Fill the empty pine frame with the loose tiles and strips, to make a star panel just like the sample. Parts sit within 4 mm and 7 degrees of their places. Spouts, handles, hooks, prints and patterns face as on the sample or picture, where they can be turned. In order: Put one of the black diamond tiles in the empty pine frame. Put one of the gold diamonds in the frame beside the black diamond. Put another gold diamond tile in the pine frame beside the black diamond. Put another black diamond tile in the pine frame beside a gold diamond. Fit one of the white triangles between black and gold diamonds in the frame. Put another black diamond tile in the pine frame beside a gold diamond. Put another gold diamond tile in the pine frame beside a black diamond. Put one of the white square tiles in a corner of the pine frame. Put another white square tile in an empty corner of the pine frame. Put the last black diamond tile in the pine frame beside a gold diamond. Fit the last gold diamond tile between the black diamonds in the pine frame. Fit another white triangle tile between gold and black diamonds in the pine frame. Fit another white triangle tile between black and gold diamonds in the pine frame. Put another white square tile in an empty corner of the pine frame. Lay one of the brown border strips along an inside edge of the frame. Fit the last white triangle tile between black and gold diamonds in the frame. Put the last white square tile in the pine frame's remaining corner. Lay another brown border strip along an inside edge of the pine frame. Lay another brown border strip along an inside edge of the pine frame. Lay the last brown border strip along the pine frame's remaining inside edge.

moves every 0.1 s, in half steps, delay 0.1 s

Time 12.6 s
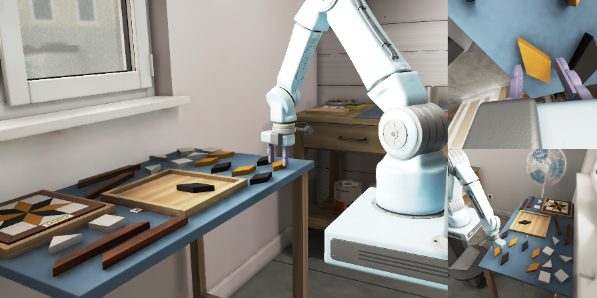C512 R542587584500600501435499576039e569467550

hold
R500500500500500500495
R500500500
hold
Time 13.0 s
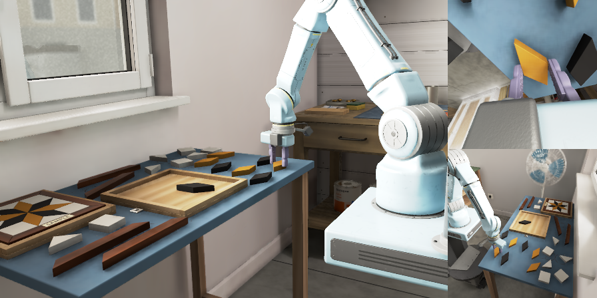C512 R542587584500600501435499576038e569467551

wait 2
R500492500
R500482500
R500468500
R497462497
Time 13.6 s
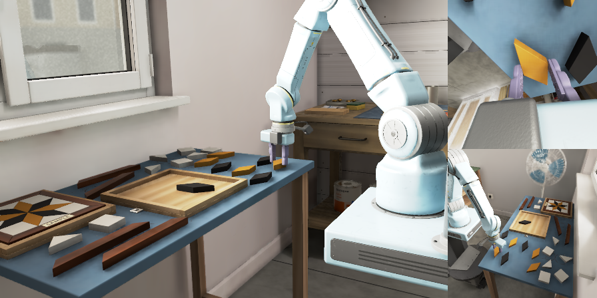C512 R542583584500600501435499576038e571465548

R486466485500490500500
R472474473500480500500
R452480453500472500500
R435486437500468500500
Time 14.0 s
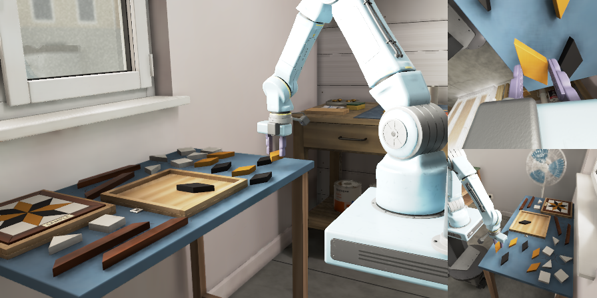C512 R537577580500600501428499569038e571461543

R424492428500466500500
R421498424498466501500
R421500424500466500500
R419500423500466500500
